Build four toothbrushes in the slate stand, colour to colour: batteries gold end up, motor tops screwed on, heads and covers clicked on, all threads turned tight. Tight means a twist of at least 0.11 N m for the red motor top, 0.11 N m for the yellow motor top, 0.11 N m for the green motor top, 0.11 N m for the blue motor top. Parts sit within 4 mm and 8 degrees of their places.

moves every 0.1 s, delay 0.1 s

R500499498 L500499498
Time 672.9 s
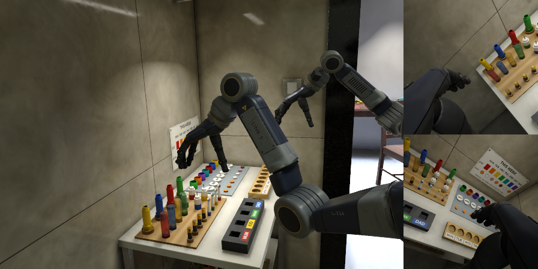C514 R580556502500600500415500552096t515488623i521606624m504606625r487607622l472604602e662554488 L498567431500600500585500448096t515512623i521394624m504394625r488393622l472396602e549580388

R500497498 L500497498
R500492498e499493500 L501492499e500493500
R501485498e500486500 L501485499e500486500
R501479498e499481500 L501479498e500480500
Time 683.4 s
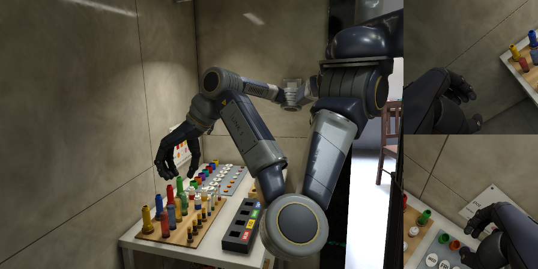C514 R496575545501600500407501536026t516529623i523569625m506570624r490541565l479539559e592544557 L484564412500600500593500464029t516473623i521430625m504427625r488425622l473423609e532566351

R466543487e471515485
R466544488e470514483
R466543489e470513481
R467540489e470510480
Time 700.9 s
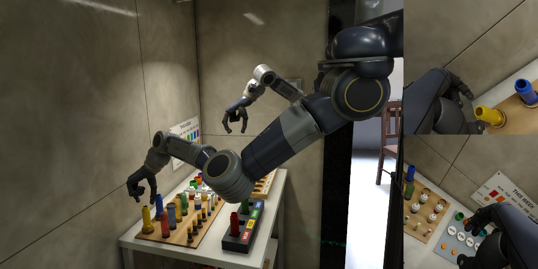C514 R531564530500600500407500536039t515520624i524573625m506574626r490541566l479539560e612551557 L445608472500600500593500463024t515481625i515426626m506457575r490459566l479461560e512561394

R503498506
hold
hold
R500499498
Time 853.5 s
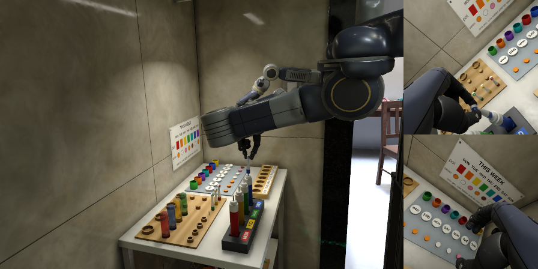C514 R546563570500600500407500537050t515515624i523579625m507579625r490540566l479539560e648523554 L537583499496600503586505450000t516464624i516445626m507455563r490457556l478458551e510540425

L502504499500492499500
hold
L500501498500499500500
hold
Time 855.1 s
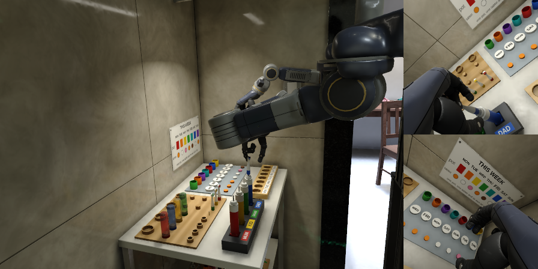C514 R546563570500600500407500537050t515515624i523579625m507579625r490540566l479539560e648523554 L543588502500600500590500457017t515476625i515430625m507457571r490459563l478460556e515543432

L501516498m500500502r500500502
L502516498r500500502
L503519497m499499503l500500502
L503519497r500500503
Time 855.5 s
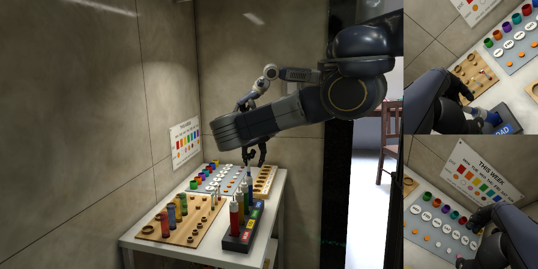C514 R546563570500600500407500537050t515515624i523579625m507579625r490540566l479539560e648523554 L543593502498600500590502457017t515476625i515430625m507457572r490459564l478460557e516544431

hold
Lm500499504r500501505
Lm500498504l501501501
L502515496r499501505
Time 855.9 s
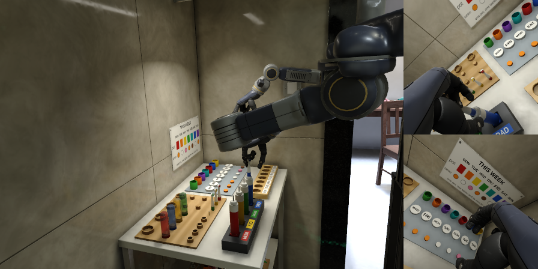C514 R546563570500600500407500537050t515515624i523579625m507579625r490540566l479539560e648523554 L543593502497600500590503457017t515476625i515430625m506457573r490459564l478460559e516545432

Lr499501505
L502508496t500497500i500501500m500499501r500501502
L502495497t500493498i500506499m500500499r500500501l500500499
L499477499t500488497i501511498m500500497r500500497l501500497e495489500
L494457500501499498500t501486497i502513497r500500497e493478503
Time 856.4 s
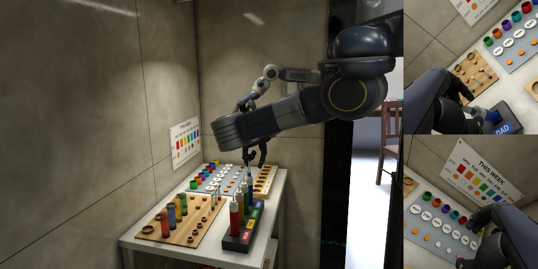C514 R546564570500600500407500537050t515515624i523579625m507579625r490540566l479539560e648524555 L543591502499600499590501457011t515471624i515433625m506456573r490460566l479461559e516543432

L482461504501498499500i502510497m500500497r500500497l501499497e492480499
L465485510500498500500t500509502i499493502m500500502r500500502l500500502e491489492
L455509514500497500500t499512503r500500502l500500502e492499489
L454526515500497500500e495508489
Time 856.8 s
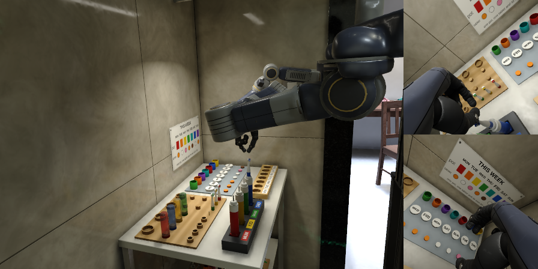C514 R546563570500600500407500537050t515515624i523579625m507579625r490540566l479539560e648523554 L534579505500600500591500459000t516462622i517442623m506457571r490460563l479461557e513537431

L460537513501497500500m500500502r500500501l500500501e499514491
L466544511501498500500m500500501e502516494
L472547508501498500500t500501500e505517497
L477547506501498501500e508519500
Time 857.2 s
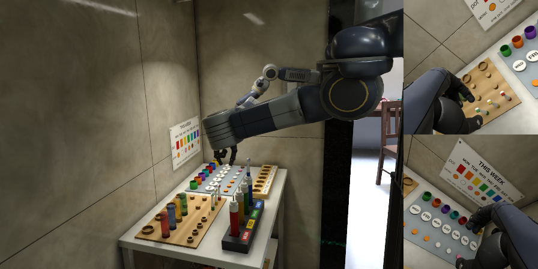C514 R546563570500600500407500537050t515515624i523579625m507579625r490540566l479539560e648523554 L514597511501600499593499463013t515473625i516433625m506456574r490460566l479461559e512544426

L483542505e508516502
L489533503e507512503
L495520501
L499508499
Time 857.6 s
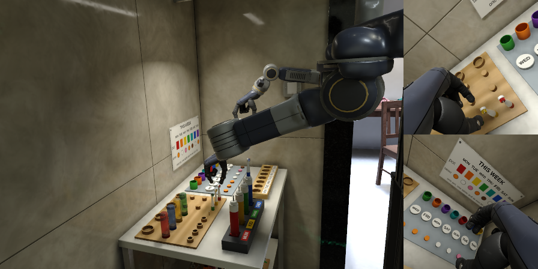C514 R546563570500600500407500537050t515515624i523579625m507579625r490540566l479539560e648523554 L507613513500600500594500465013t515473625i516433625m506456574r490460566l479461559e515549427

hold
L501499499500499500500
hold
hold
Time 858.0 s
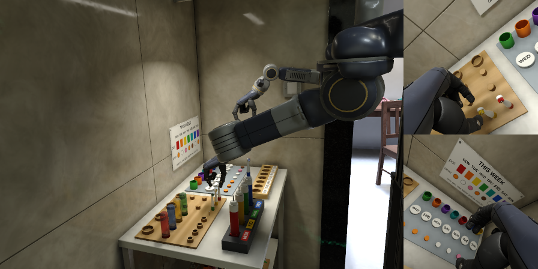C514 R546563570500600500407500537050t515515624i523579625m507579625r490540566l479539560e648523554 L507615513500600500594500465013t515473625i516433625m506456574r490460566l479461559e515550427

L501510499t500494500i500505500
L501518499
L501513498i500505500
Lt500495500i500505500
